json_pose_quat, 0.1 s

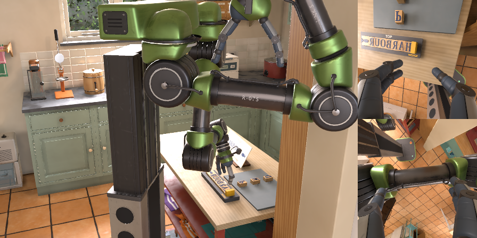R 263 -216 1634, 0 0 -100, 100 0 0, 126, tips 0 -75 146, 12 74 147, -12 74 147. L 132 435 972, 2 26 -96, 60 -78 -20, 59, tips 0 39 146, 12 -38 147, -12 -38 147. Base. Camera 342 -1084 1791, -26 91 -33, 96 27 -1
{"right": {"position": [0.263, -0.216, 1.634], "rotation": [0.001, -0.707, -0.707, 0.001], "gripper": 0.126, "thumb": [0.000, -0.075, 0.146], "index": [0.012, 0.074, 0.147], "middle": [-0.012, 0.074, 0.147]}, "left": {"position": [0.132, 0.435, 0.972], "rotation": [0.122, -0.942, -0.309, -0.051], "gripper": 0.059, "thumb": [0.000, 0.039, 0.146], "index": [0.012, -0.038, 0.147], "middle": [-0.012, -0.038, 0.147]}, "base": [0.000, 0.000, 0.000]}

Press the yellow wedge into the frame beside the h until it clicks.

{"done": true}
